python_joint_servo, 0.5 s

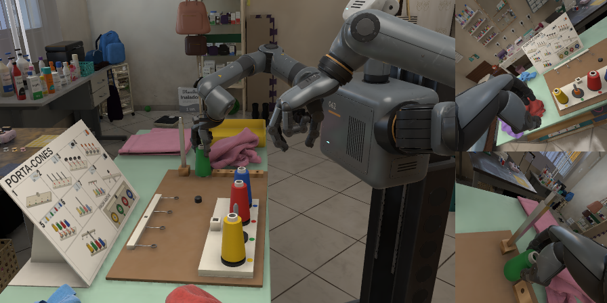R joints 34 103 -35 124 -115 97 -67, 423 -391 100, 0 -2 -100, 24 -97 2, 35, tips 17 19 124, 26 71 125, 6 70 125, -13 41 59. L joints 97 117 -60 127 -67 75 -156, 390 218 341, 0 0 -100, -97 24 0, 34, tips 17 -21 124, 26 -72 124, 6 -73 125, -13 -40 66. Torso joints 559. Camera 749 888 623, -29 -88 -37, -95 32 -3
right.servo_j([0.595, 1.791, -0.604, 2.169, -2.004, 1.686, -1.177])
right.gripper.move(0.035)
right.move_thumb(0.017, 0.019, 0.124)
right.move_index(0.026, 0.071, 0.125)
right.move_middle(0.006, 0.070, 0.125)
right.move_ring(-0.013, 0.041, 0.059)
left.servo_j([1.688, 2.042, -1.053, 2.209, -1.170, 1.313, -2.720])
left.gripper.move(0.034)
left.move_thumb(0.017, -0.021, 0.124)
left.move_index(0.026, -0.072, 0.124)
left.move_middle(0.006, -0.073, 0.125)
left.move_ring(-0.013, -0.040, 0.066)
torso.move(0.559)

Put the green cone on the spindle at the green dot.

right.servo_j([0.716, 1.844, -0.479, 2.212, -1.862, 1.734, -1.381])
right.gripper.move(0.020)
right.move_thumb(0.019, 0.039, 0.119)
right.move_index(0.025, 0.061, 0.123)
right.move_middle(0.006, 0.060, 0.122)
right.move_ring(-0.013, 0.041, 0.057)
left.servo_j([1.688, 2.037, -1.053, 2.206, -1.172, 1.313, -2.718])
left.move_ring(-0.013, -0.041, 0.066)
